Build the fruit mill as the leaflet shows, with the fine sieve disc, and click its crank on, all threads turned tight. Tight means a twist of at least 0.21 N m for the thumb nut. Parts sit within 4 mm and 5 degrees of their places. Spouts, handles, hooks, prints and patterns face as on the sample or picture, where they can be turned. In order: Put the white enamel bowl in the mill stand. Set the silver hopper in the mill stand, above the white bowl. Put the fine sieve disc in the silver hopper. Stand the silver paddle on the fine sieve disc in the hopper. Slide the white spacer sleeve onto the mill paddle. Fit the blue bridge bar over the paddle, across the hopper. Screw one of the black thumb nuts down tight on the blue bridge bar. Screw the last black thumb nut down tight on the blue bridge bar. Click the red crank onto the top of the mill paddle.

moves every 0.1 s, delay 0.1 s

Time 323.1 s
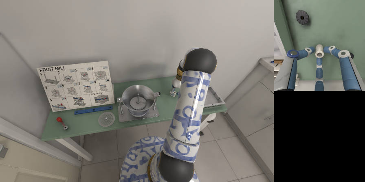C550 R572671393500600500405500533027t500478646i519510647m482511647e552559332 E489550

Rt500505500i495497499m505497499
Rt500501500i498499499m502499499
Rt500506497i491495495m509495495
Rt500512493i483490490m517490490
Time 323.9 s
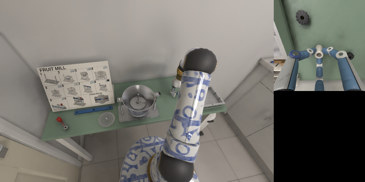C550 R572671393500600500405500533017t500483646i514508646m486508646e552559332 E489550

hold
R499498500
R498488499
R494476497
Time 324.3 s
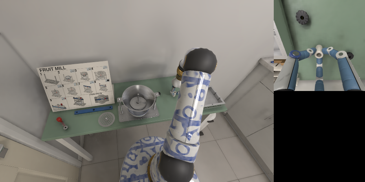C550 R572670393500600500405500533017t500483646i514508646m486508646e552559332 E489550

R484465493
R473458489
R466455485
R462455483
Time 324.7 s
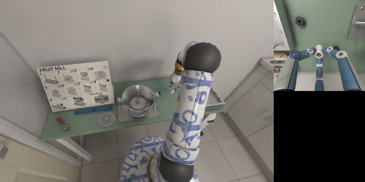C550 R563655389500600501406500533017t500483646i514508646m486508646e547550324 E489550

R461457482
R460458481i482488489m518488489
R459459480499500500500
R458460480
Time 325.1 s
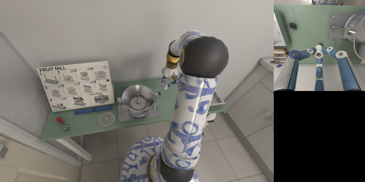C550 R546636381500600501406500533017t500483646i514508646m486508646e539539310 E489550

R457463479
R455465478
R453469476
R451475475
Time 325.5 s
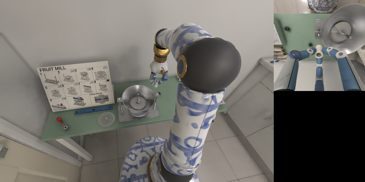C550 R527620372500600501406500533017t500482646i514508646m486508646e533533296 E489550

R452489475
R455502476
R468513483
R482518490
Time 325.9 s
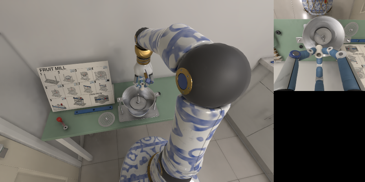C550 R508617362500600501406500533017t500482646i514508646m487508646e530531287 E489550

R493513496
hold
hold
hold
